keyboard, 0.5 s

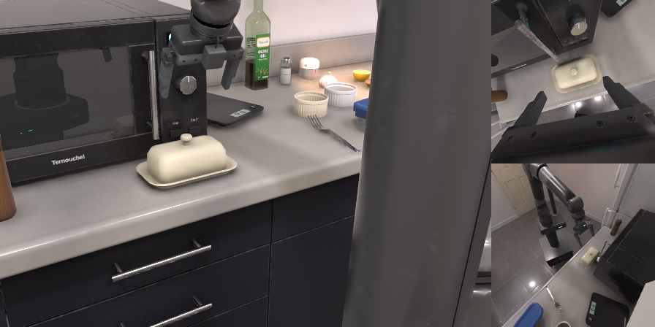R -84 275 935, -22 88 41, 88 0 48, 110. Camera 471, 1 42 91, 100 -2 0

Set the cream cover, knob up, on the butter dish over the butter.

esc
